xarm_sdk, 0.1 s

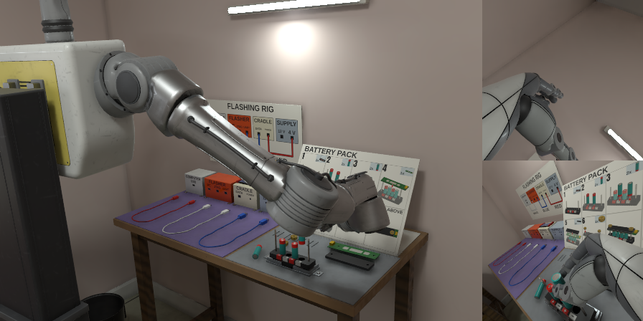R 472 -377 132, -23 82 -53, 96 28 1, 3, tips 16 38 134, 17 66 136, 7 48 68, -11 47 60. L 515 350 608, 81 -56 17, -47 -80 -36, 104, tips 9 10 133, 25 -112 135, 7 -113 135, -11 -113 131. Base. Camera -580 -920 662, 79 56 -27, 56 -82 -6
right.set_servo_cartesian([471.6, -376.8, 131.9, 179.1, -58.3, 106.8])
right.set_gripper_position(27)
right.move_thumb(16.4, 37.7, 134.0)
right.move_index(17.4, 66.1, 135.6)
right.move_middle(7.3, 48.2, 67.9)
right.move_ring(-10.7, 46.7, 60.3)
left.set_servo_cartesian([515.3, 349.5, 607.9, -65.0, -66.3, -147.6])
left.set_gripper_position(850)
left.move_thumb(8.8, 9.9, 133.1)
left.move_index(24.9, -112.5, 134.8)
left.move_middle(6.5, -112.5, 135.3)
left.move_ring(-11.4, -113.2, 131.3)
base.move(0.0, 0.0, 0.0)

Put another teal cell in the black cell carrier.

right.set_servo_cartesian([470.7, -375.0, 104.1, 179.4, -59.2, 106.7])
right.set_gripper_position(0)
right.move_thumb(18.4, 55.6, 128.0)
right.move_index(19.9, 48.0, 129.3)
right.move_middle(7.3, 48.2, 67.8)
right.move_ring(-10.7, 46.8, 60.3)
left.set_servo_cartesian([514.7, 349.7, 608.1, -64.7, -66.2, -147.9])
base.move(0.1, 0.2, 0.0)
